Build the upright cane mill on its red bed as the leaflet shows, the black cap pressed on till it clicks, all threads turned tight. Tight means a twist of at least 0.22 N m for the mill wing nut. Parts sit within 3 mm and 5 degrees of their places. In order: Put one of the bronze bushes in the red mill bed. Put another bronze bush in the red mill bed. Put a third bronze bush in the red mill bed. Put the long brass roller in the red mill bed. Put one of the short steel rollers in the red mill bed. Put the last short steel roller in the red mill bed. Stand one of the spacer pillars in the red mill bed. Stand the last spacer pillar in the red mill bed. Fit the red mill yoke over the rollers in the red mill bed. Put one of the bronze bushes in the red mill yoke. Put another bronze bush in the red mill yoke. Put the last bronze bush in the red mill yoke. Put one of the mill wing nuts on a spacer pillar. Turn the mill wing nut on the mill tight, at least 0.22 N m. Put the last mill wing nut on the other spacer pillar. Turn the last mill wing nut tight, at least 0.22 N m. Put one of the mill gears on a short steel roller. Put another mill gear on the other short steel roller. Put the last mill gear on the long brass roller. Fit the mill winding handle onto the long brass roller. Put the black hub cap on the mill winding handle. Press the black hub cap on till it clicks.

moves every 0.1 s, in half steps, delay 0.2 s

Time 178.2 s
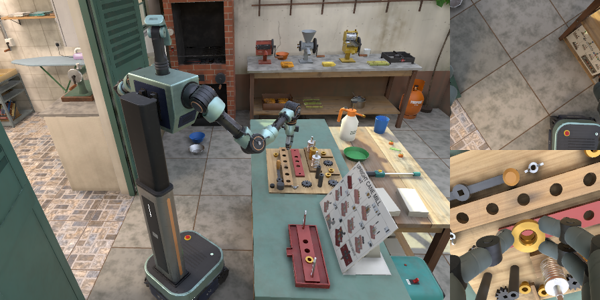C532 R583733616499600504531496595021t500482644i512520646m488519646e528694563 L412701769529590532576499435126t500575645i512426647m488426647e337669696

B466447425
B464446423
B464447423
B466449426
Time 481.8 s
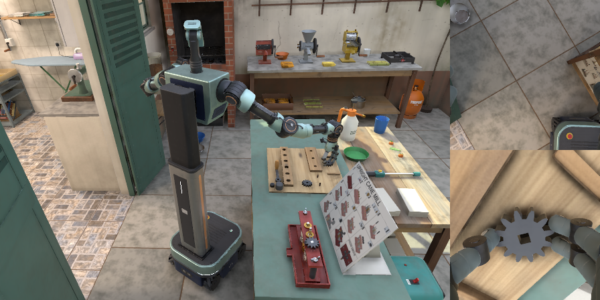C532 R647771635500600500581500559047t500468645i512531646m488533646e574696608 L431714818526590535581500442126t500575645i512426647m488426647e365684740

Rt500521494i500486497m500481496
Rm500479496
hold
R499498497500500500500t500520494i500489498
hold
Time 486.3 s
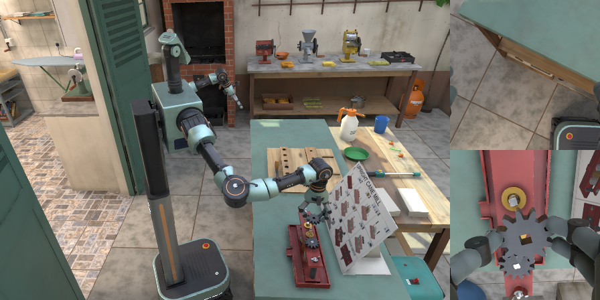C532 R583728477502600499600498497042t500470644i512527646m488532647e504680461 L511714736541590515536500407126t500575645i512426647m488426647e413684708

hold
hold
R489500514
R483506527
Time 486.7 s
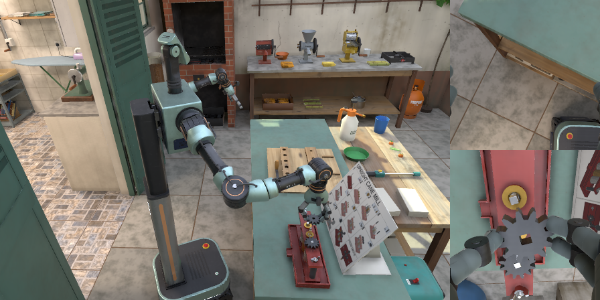C532 R583728477502600499600498497042t500470644i512527646m488532647e504680462 L511714736541590515536500407126t500575645i512426647m488426647e413684707

R483520532501498498500
R487534525t500519495m500478493
R491534514
R495524504
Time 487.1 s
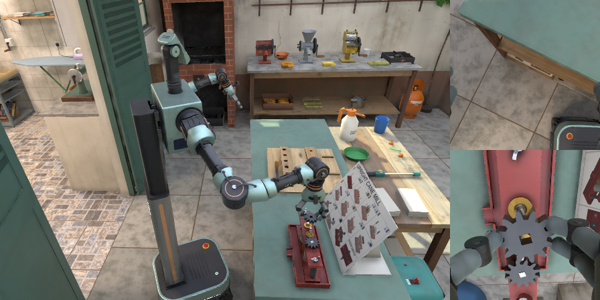C532 R581731482502600499600498498042t500470645i512527646m488532647e503683462 L511714736541590515536500407126t500575645i512426647m488426647e413684707

R496510500
R496502500
hold
hold
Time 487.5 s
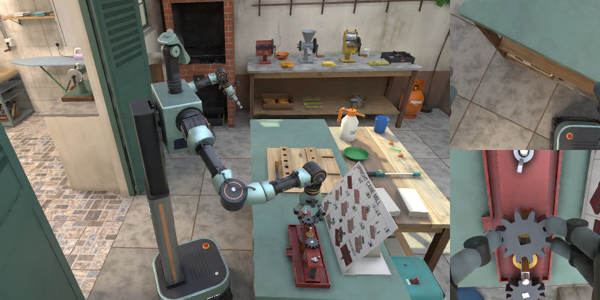C532 R580736483502600499600498498042t500469645i512526646m488531646e502684462 L511714736541590515536500407126t500575645i512426647m488426647e413684707

R498498499
R499500497502498501500
R501504498503498502500
R500506500
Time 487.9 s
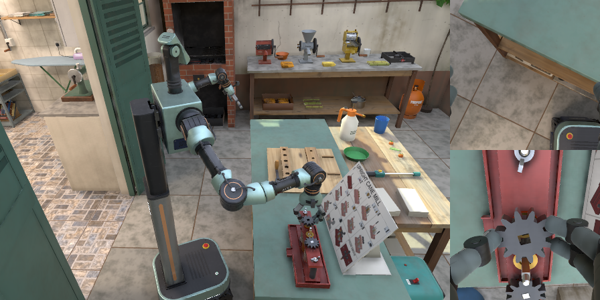C532 R580737483502600500600498499042t500469645i512526646m488531646e502685463 L511714736541590515536500407126t500575645i512426647m488426647e413684707

R498506499
R496506500
R496508500
R497508501500498500500
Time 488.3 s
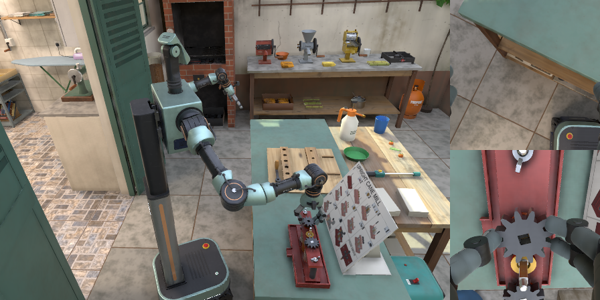C532 R581738483501600501600499499042t500469645i512526646m488531646e502686463 L511714736541590515536500407126t500575645i512426647m488426647e413684707

R498506499500496500500
R498506499500494500500
R497506498500494500500
hold
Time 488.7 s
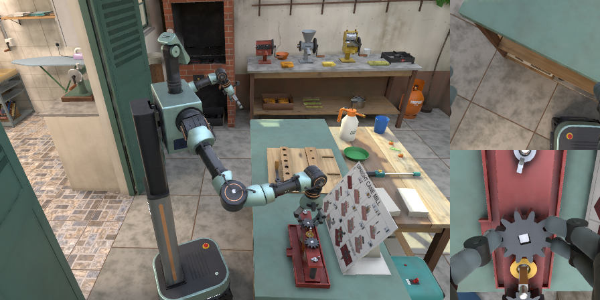C532 R581741483501600501600499502042t500469645i512526646m488531646e502688464 L511714736541590515536500407126t500575645i512426647m488426647e413684707

hold
hold
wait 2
R497500501t500511498i500496499m500490498
Rt500501500i500499500m500499500
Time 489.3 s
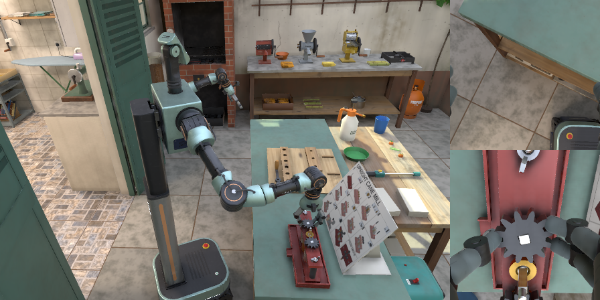C532 R580741483501600501600499503044t500469645i512526646m488532646e502688464 L511714736541590515536500407126t500575645i512426647m488426647e413684707

Rt500498500i500501500m500501500
Rt500497500i500503500m500502500
Rt500497500i500504500m500503500
Rt500494500i500510500m500506500
Rt500494500i500510500
Rt500496500i500507500m500503500
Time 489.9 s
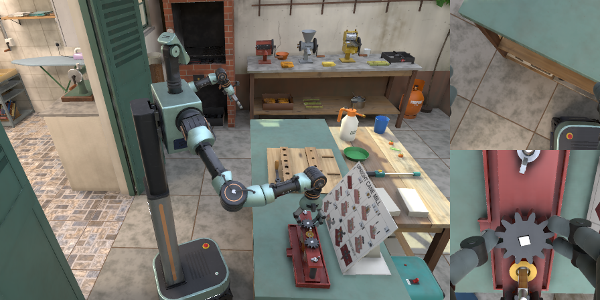C532 R580741483501600501600499503051t500465645i512530646m488535646e502688464 L511714736541590515536500407126t500575645i512426647m488426647e413684707

Rt500499500m500500501
Rm500499500
R497482501t500497500i500504500m500502500
R499456502i500504501
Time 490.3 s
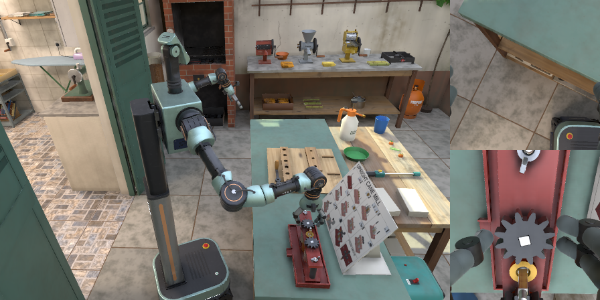C532 R580741483501600501600499503059t500461645i512537646m488538647e502688464 L511714736541590515536500407126t500575645i512426647m488426647e413684707

R503438521
R507440556499502502500
R510454577
R511476573499502502500
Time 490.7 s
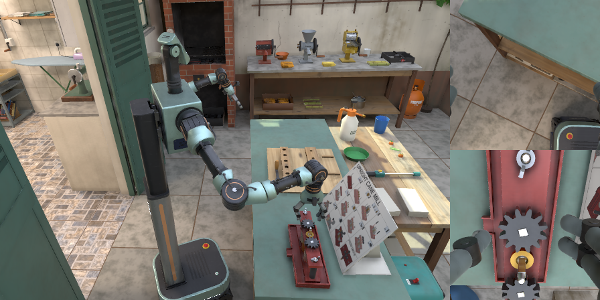C532 R581731488501600501600499503065t500458645i512541647m488540646e506688466 L511714736541590515536500407126t500575645i512426647m488426647e413684707

R506490551
R501496522
hold
hold
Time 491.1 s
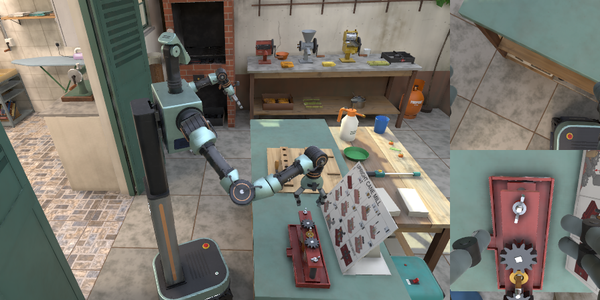C532 R583728499500600500600500502065t500458645i512541647m488540646e511694476 L511714736541590515536500407126t500575645i512426647m488426647e413684708

hold
hold
B500500501
B503503509
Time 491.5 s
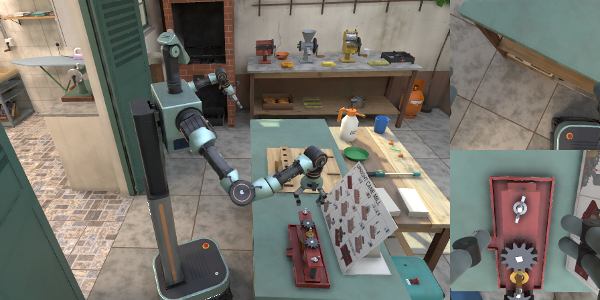C532 R583728499500600500600500502065t500458645i512541647m488540646e511694476 L511714736541590515536500407126t500575645i512426647m488426647e413684707

R497498501 B507509524
B512516541
B516522556
B519525565
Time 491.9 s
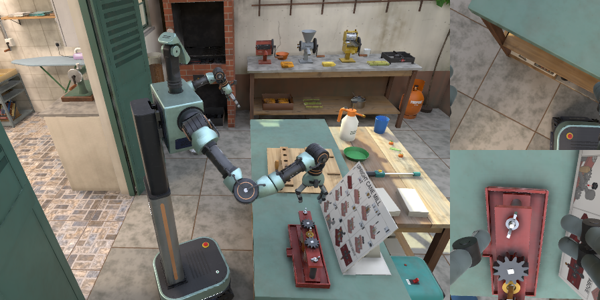C532 R589728511500600501600500508065t500458645i512541647m488540646e518695485 L502713743540590518541500409126t500575645i512426647m488426647e406684710

B521527570
B520526567
B517523562
B513518549
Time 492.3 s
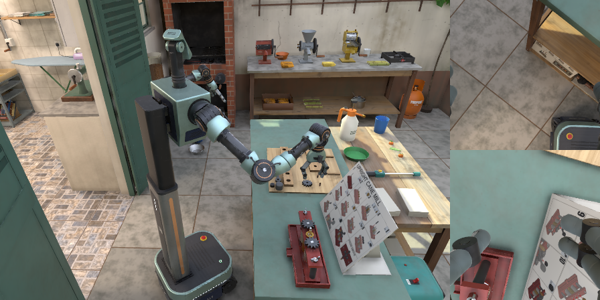C532 R601728559500600500596500527065t500458645i512541647m488540646e537695518 L471715770536590525558499419126t500575645i512426647m488426647e383684717

B510513535
B505506517
hold
hold
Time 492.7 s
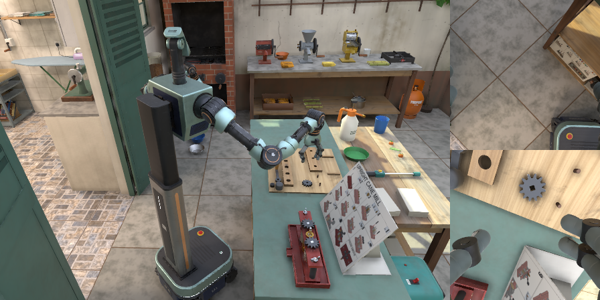C532 R603728584500600500593500537065t500458645i512541647m488540646e543694535 L451714780533590529566499425126t500575645i512426647m488426647e370683718

hold
hold
hold
hold
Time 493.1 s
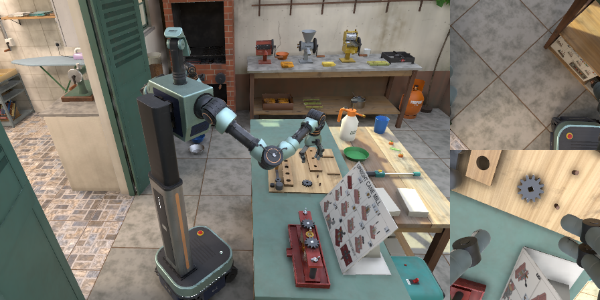C532 R604728583500600500593500537065t500458645i512541647m488540646e544694536 L452714779533590529566500425126t500575645i512426647m488426647e370684718

hold
hold
hold
hold
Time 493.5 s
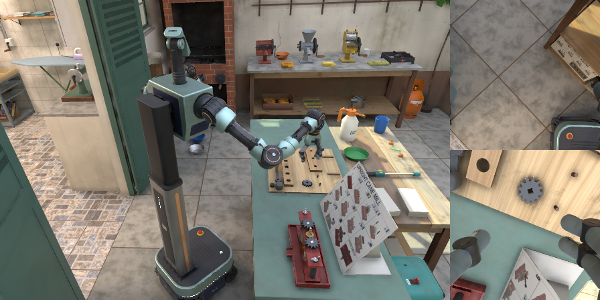C532 R603728584500600500593500537065t500458645i512541647m488540646e544695536 L452714780533590529567500425126t500575645i512426647m488426647e370684718

R502518508
R504544519
R506572520
R504590512
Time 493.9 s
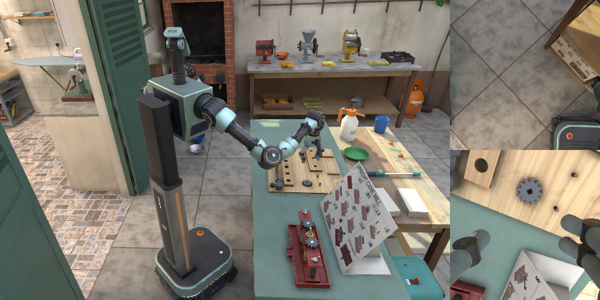C532 R604732585500600501593500537065t500458645i512541647m488540646e543697540 L452714779533590529566500425126t500575645i512426647m488426647e370684718

R501598506
R499598502
R498590499
R498570499
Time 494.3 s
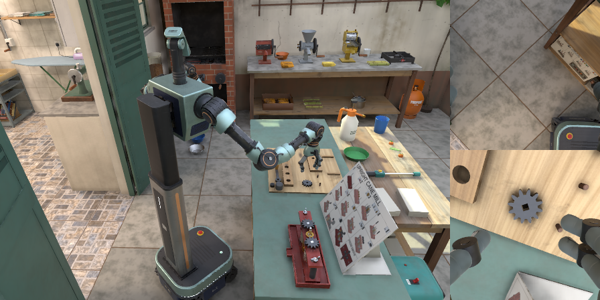C532 R605753588499600500593501537065t500458645i512541647m488540646e539705545 L452714779533590529566500425126t500575645i512426647m488426647e370684718

R498542499
hold
hold
hold
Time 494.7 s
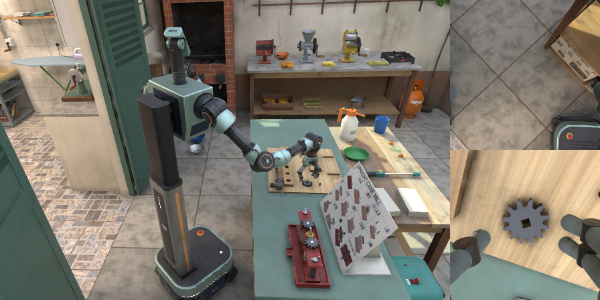C532 R605762588500600500593500537065t500458645i512541647m488540646e536708547 L452714779533590529566500425126t500575645i512426647m488426647e370684718

hold
R498520499
R500540500498502499500
R498542499
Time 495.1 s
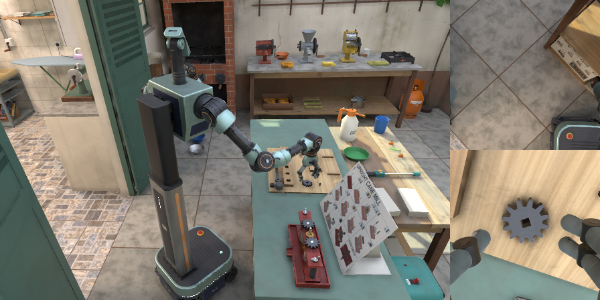C532 R605764588500600500593500537065t500458645i512541647m488540646e536708547 L452714779533590529566500425126t500575645i512426647m488426647e370684718

R500532500
R498518499
hold
hold
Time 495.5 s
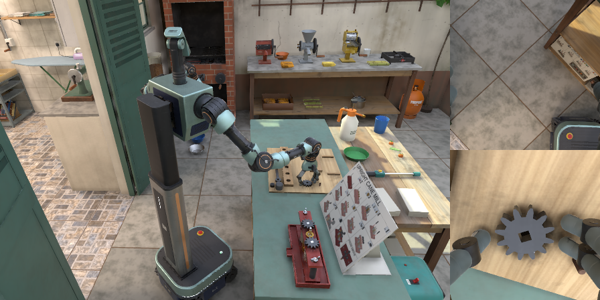C532 R605771588500600499593500536065t500458645i512541647m488540646e535710550 L452714779533590529566500425126t500575645i512426647m488426647e370684718

Rt500504500i500496500m500496500
Rt500512500i500488500m500488500
Rt500512500
Rt500512500i500488500m500489500
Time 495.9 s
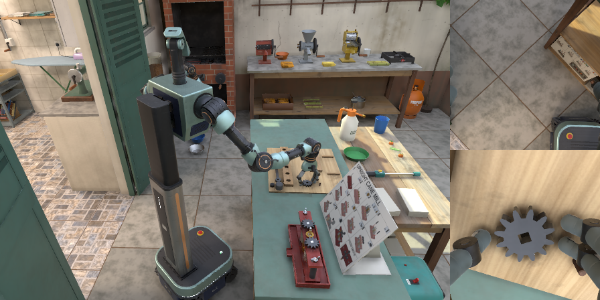C532 R605771588501600500593499536063t500460645i512541647m488539646e535710550 L452714779533590529566500425126t500575645i512426647m488426647e370684718

Rt500501500i500498500m500499500
Rt500508498i500497499m500493499
Rt500516495i500491498m500487497
Rt500522493i500486497m500482496
Ri500486497
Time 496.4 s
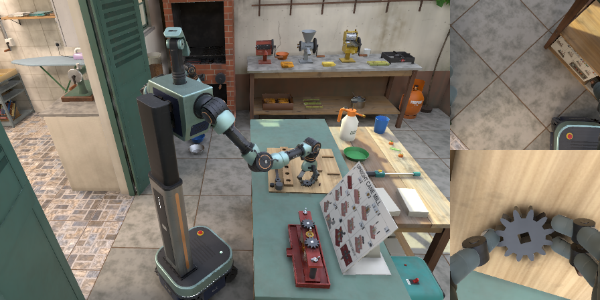C532 R605771588501600500593500537047t500468645i512532646m488532647e535710550 L452714779533590529566500425126t500575645i512426647m488426647e370684718

Rt500522494i500485497m500479495
hold
Ri500490498
hold
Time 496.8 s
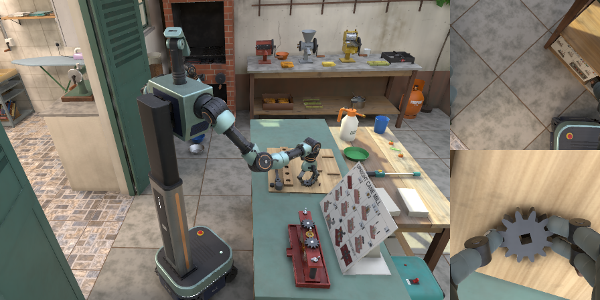C532 R605771588501600500593499537042t500470645i512528646m488532647e535710550 L452714779533590529566500425126t500575645i512426647m488426647e370684718

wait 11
Rm500478494
hold
hold
hold
hold
hold
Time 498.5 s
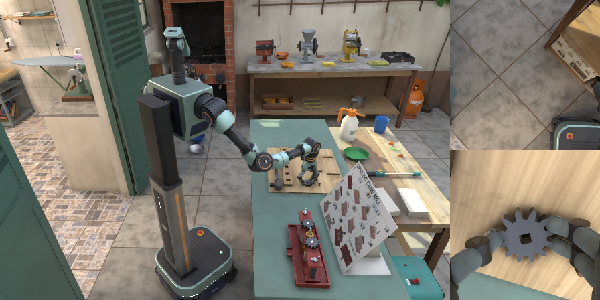C532 R605771588501600500593500537042t500470645i512527646m488532646e535710550 L452714779533590529566500425126t500575645i512426647m488426647e370684718

hold
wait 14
R499470497500502500500
R500438496500506500500
R504408490500510500500
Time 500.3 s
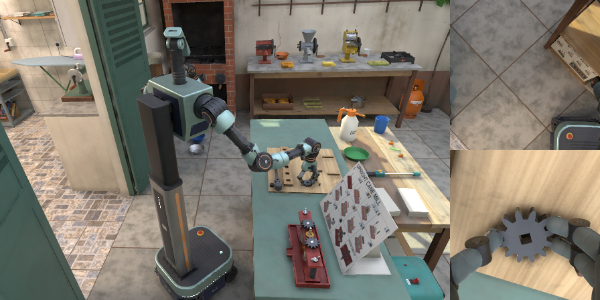C532 R605769588500600499593500536042t500470645i512527646m488532647e535710549 L452714779533590529566500425126t500575645i512426647m488426647e370684718

R503396483502514501500
R508388472500516500500
R514392459500518500500
R520400442500518500500
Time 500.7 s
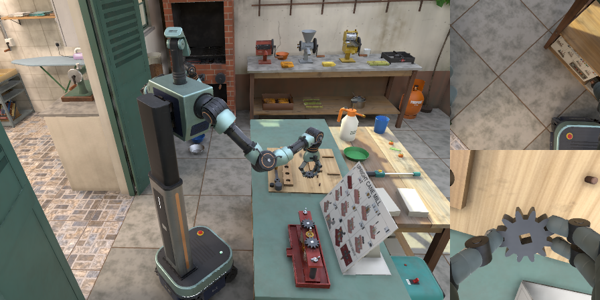C532 R606749585501600500596500527042t500470645i512527646m488532647e539703542 L452714779533590529566500425126t500575645i512426647m488426647e370684718

R526412429500518500500
R530430415500518500500
R534442405500518500500
R532462400500516500500
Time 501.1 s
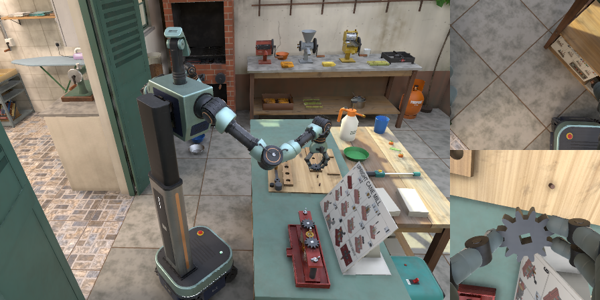C532 R611733574501600499599499516042t500470645i512527646m488532647e544693534 L452714779533590529566500425126t500575645i512426647m488426647e370684718

R534472401500516500500
R530484415500514500500
R523492434500510500500
R510496466498504499500
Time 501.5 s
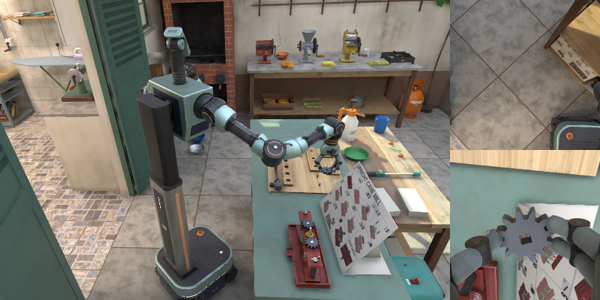C532 R618726553500600499600500504042t500470645i512527646m488532647e545680523 L452714779533590529566500425126t500575645i512426647m488426647e370684718

R500496488498502499500
Ri500492498
hold
hold
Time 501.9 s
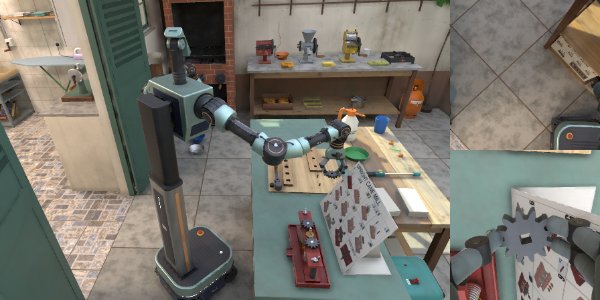C532 R621725547500600499600500501042t500470645i512527646m488532647e546677521 L452714779533590529567500425126t500575645i512426647m488426647e370684718

hold
R497498498
hold
hold
R496496500
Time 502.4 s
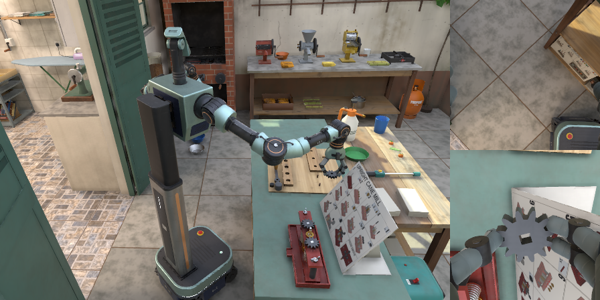C532 R620725547500600499600500501042t500470645i512527646m488532647e545677521 L452714779533590529566500425126t500575645i512426647m488426647e370684718

hold
hold
B497498496
B487491482
B474482464
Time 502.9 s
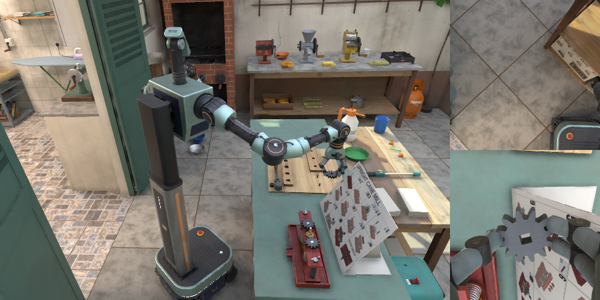C532 R620725547500600499600500501042t500470645i512527646m488532647e545677521 L452714779533590529566500425126t500575645i512426647m488426647e370684718

B462474447
B454470438
B452469436
B456471440
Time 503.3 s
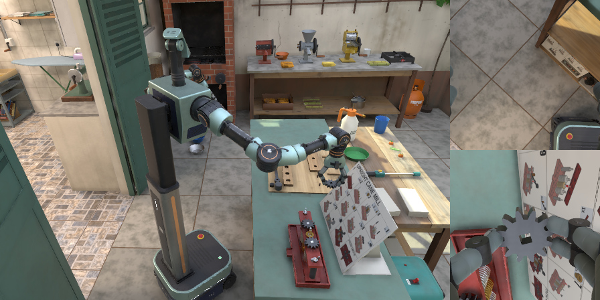C532 R610725514500600498599500489042t500470645i512527646m488532647e529676489 L469715764536590524557499418126t500575645i512426647m488426647e382683709

B464476450
B477485467
hold
Rm500477493
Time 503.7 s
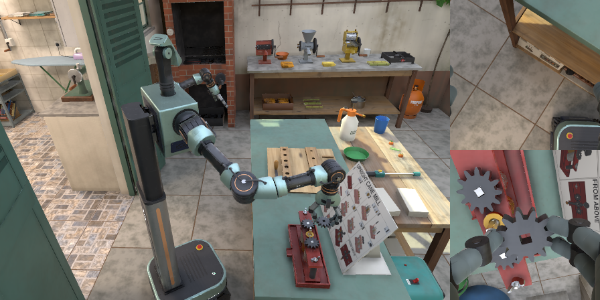C532 R587726464500600500596500473042t500470645i512527646m488532647e507677459 L488713733539590520544500410126t500575645i512426647m488426647e394685697

hold
hold
hold
hold
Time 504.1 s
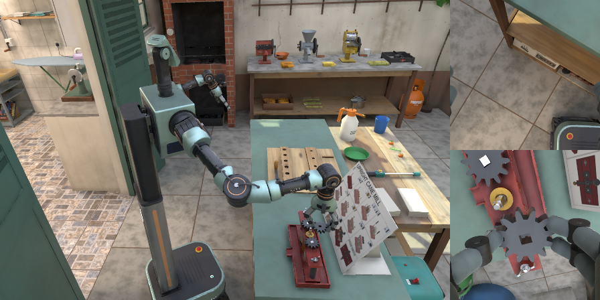C532 R586725464500600499596499473042t500470645i512527646m488532646e507677459 L490715734540590518543500410126t500575645i512426647m488426647e394684697

hold
hold
hold
hold
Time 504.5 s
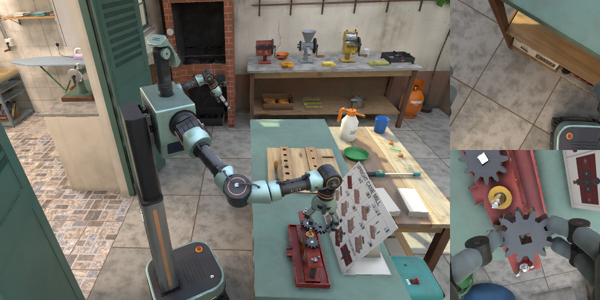C532 R586725462500600499596499473042t500470645i512527646m488532646e507677459 L489714732540590519543500410126t500575645i512426647m488426647e394684697

R496496502
R484496511
R472498522
R466506531498502499500
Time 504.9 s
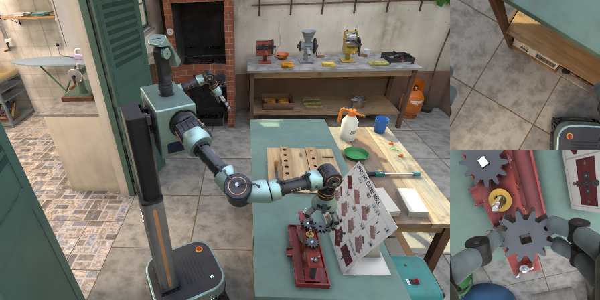C532 R586725464500600499596500473042t500470645i512527646m488532646e506676458 L490714733540590518543500410126t500575645i512426647m488426647e394684697

R466516535
R477520526
R488520511
hold
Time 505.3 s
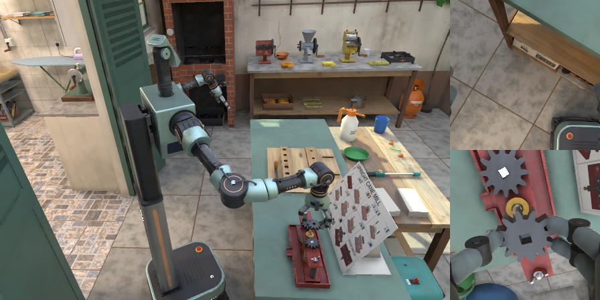C532 R580728470501600498596499472042t500470645i512527646m488532646e502672453 L489714733540590519543500410126t500575645i512426647m488426647e394684697

R497502498
hold
hold
hold
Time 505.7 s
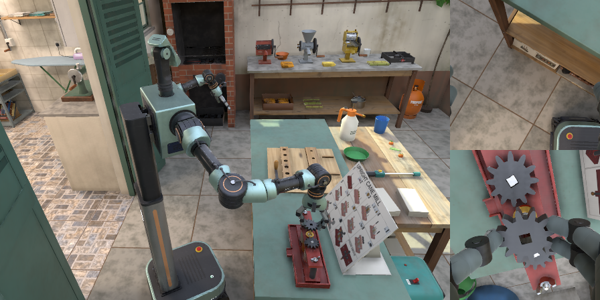C532 R580730470500600498596499472042t500470645i512527646m488532646e501672453 L490714733540590519543500410126t500575645i512426647m488426647e394684697

hold
R498500499
R497504498
R497508498
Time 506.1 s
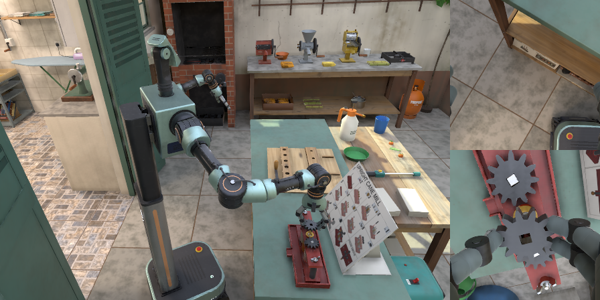C532 R579730470501600498596499472042t500470645i512527646m488532646e501672453 L490714733540590519543500410126t500575645i512426647m488426647e394684697

R497508498
R497508501
R497508501i500493499
R496508500
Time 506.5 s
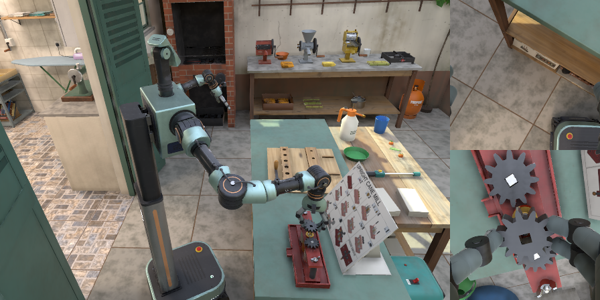C532 R580732470501600498596499472042t500470645i512527646m488532646e501674454 L490714733540590518543500410126t500575645i512426647m488426647e394684697

R496508500
R496508500
R497508501
R498508499
